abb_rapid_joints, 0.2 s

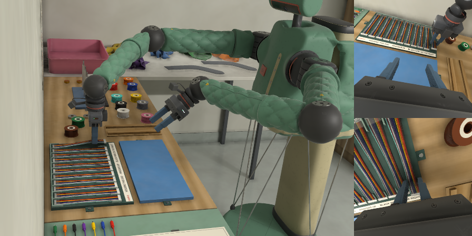R joints 93 6 -104 66 -82 79 -119, 912 137 817, 0 0 -100, -5 -100 0, 26. L joints 95 63 -101 135 36 -73 83, 707 252 922, 76 1 -64, 1 -100 -1, 70. Torso joints 553. Base. Camera 1077 1687 1545, -28 -89 -37, -96 26 9
T_ROB_R: MoveAbsJ [93.2,6.1,-103.8,65.5,-81.9,78.7,-118.9], vmax, fine, tool0;
T_ROB_R: g_MoveTo 26.0;
T_ROB_L: MoveAbsJ [94.9,62.8,-101.1,135.0,36.4,-72.8,83.2], vmax, fine, tool0;
T_ROB_L: g_MoveTo 69.7;
Set_torso [553.0];
Set_base [0.0,0.0,0.0];

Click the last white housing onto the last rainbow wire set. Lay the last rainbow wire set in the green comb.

T_ROB_R: MoveAbsJ [93.1,6.2,-103.8,65.5,-81.9,78.7,-119.0], vmax, fine, tool0;
T_ROB_R: g_MoveTo 0.0;
T_ROB_L: MoveAbsJ [94.9,62.8,-101.1,134.9,36.4,-72.8,83.2], vmax, fine, tool0;
